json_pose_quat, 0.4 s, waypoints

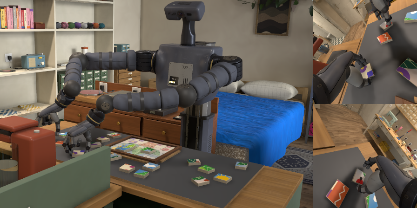R 575 -397 48, 0 0 -100, 49 -87 0, 63, tips 15 8 124, 24 85 125, 6 86 125, -10 40 66, -22 39 60. L 631 -177 25, 0 0 -100, -59 81 0, 42, tips 15 -17 124, 24 -75 126, 7 -75 125, -10 -40 67, -21 -40 60. Base. Camera 1718 781 540, -85 -48 -22, -50 87 3
{"right": {"position": [0.575, -0.397, 0.048], "rotation": [0.001, -0.968, -0.251, 0.000], "gripper": 0.063, "thumb": [0.015, 0.008, 0.124], "index": [0.024, 0.085, 0.125], "middle": [0.006, 0.086, 0.125], "ring": [-0.010, 0.040, 0.066], "little": [-0.022, 0.039, 0.060]}, "left": {"position": [0.631, -0.177, 0.025], "rotation": [0.001, 0.308, -0.951, 0.002], "gripper": 0.042, "thumb": [0.015, -0.017, 0.124], "index": [0.024, -0.075, 0.126], "middle": [0.007, -0.075, 0.125], "ring": [-0.010, -0.040, 0.067], "little": [-0.021, -0.040, 0.060]}, "base": [0.000, 0.000, 0.000]}

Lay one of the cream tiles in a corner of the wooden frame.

{"right": {"index": [0.024, 0.086, 0.125], "little": [-0.021, 0.039, 0.060]}, "left": {"position": [0.630, -0.176, 0.041], "rotation": [0.001, 0.307, -0.952, 0.001], "gripper": 0.025, "thumb": [0.016, -0.034, 0.121], "index": [0.023, -0.069, 0.124], "middle": [0.006, -0.069, 0.123], "ring": [-0.010, -0.040, 0.062], "little": [-0.020, -0.039, 0.056]}}
